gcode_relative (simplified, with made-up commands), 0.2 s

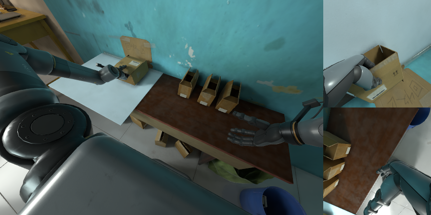R 411 -146 746, 21 90 -39, -8 -38 -92, 96, tips 17 -13 122, 29 105 124, 6 107 125, -18 107 121. L 599 560 666, 98 20 0, 3 -12 99, 0, tips 17 -41 123, 24 -54 124, 6 -53 124, -13 -51 121. Camera 114 32 1137, 51 25 -82, 44 -90 0

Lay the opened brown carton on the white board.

T2 G91 G1 X-0.8 Y-0.6 Z-5.7
